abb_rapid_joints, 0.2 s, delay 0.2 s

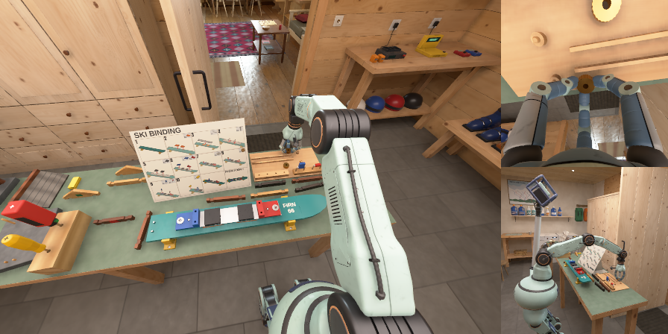R joints 8 56 56 1 62 -59, 642 -91 29, -1 0 -100, 64 77 -1, 21, tips 0 -18 146, 19 12 146, -13 7 146. Torso joints 283. Base. Head -9 52. Camera 47 199 678, 61 -9 -78, -15 -99 0
MoveAbsJ [7.8,56.0,55.5,1.0,61.5,-58.5], vmax, fine, tool0;
g_MoveTo 21.0;
Set_thumb [0.0,-18.5,146.3];
Set_index [18.5,11.6,146.3];
Set_middle [-13.3,7.3,145.7];
Set_torso [283.4];
Set_base [0.0,0.0,0.0];
Set_head [-8.6,51.6];

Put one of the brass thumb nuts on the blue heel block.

MoveAbsJ [7.0,49.6,59.3,0.8,64.0,-61.7], vmax, fine, tool0;
g_MoveTo 6.1;
Set_thumb [0.0,-9.5,142.4];
Set_index [7.6,3.8,141.3];
Set_middle [-4.6,2.5,141.0];
Set_base [-0.1,0.1,0.0];
